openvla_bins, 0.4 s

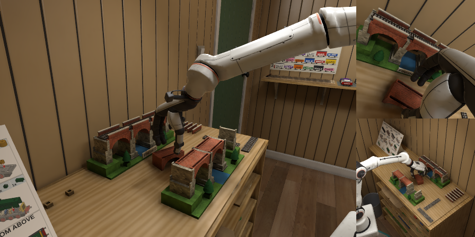R -33 89 782, -3 95 32, -63 -26 73, 68, tips 21 21 177, 34 111 178, 9 111 178, -14 57 94, -30 55 84. Base. Camera 417, 2 -95 -32

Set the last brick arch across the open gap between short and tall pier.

128 134 131 128 128 128 128 128 128 128 128 128 128 128 128 128 128 128 128 128 128 128 128 128 128
